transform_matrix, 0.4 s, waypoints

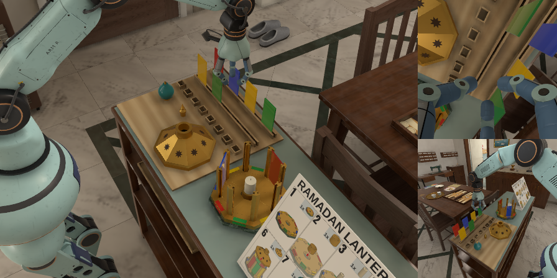R 596 -47 186, -1 -1 -100, 100 -1 -1, 30, tips 0 -23 146, 19 12 146, -20 12 147. Base. Camera 29 -915 1052, 33 59 -74, 87 -50 -1
matrix: 0.010 1.000 -0.015 0.596 1.000 -0.010 -0.008 -0.047 -0.008 -0.015 -1.000 0.186; gripper: 0.030; thumb: 0.000 -0.023 0.146; index: 0.019 0.012 0.146; middle: -0.020 0.012 0.147
base: 0.000 0.000 0.000

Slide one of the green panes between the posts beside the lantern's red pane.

matrix: -0.003 1.000 -0.010 0.609 1.000 0.002 -0.003 0.056 -0.003 -0.010 -1.000 0.159; index: 0.020 0.012 0.146
